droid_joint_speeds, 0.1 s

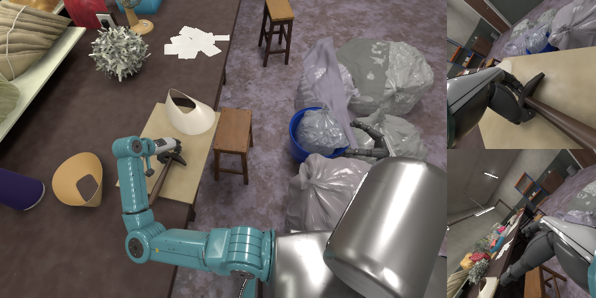R joints 37 14 -15 144 27 -58 95, 551 -52 176, 29 96 4, 96 -29 -3, 96, tips 15 -12 123, 21 106 124, 4 106 125. L joints 10 65 46 94 88 -91 -48, 477 565 29, 4 10 -99, -82 58 2, 46, tips 15 -16 125, 21 -77 126, 4 -78 125. Torso joints 44. Camera 121 248 785, 48 13 -87, 17 -98 -6

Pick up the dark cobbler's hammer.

[0.00, 0.00, 0.00, 0.00, 0.00, 0.00, 0.00, 0.00, 0.000, 0.000, 0.000, 0.000, 0.000, 0.000, 0.000, 0.000, 0.000, 0.01, 0.03, 0.03, 0.01, 0.02, -0.04, 0.03, 0.59, -0.001, -0.063, 0.000, 0.000, 0.063, 0.000, 0.000, 0.052, 0.000, 0.000]
